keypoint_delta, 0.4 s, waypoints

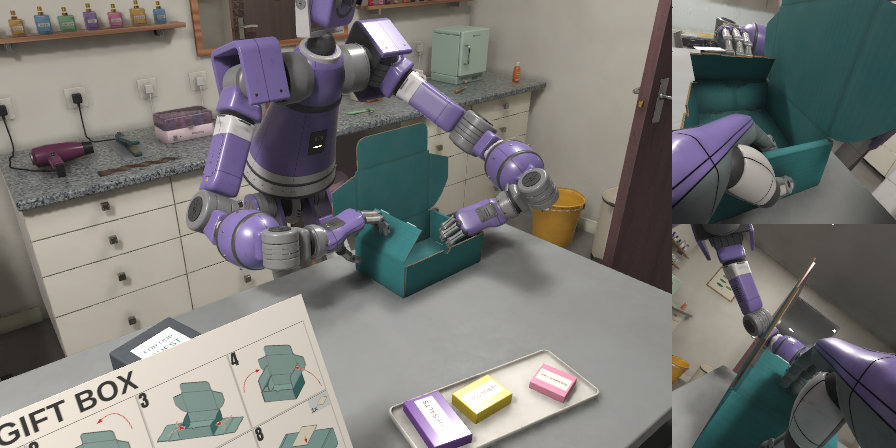R 50 534 998, 57 71 40, 58 -70 42, 63, tips 15 8 124, 21 86 125, 4 86 125, -13 86 122. L 260 590 1149, -34 75 56, 88 4 48, 3, tips 17 -49 121, 19 -68 125, 4 -67 124, -13 -65 121. Base. Camera 1467, -1 44 90, 100 3 0

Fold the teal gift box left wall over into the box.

R544498529446521464473550483t500500500i500500500m499500500r500500500 L501511498493492506501493510t505468478i500522492m501508498r500504499 B500500500
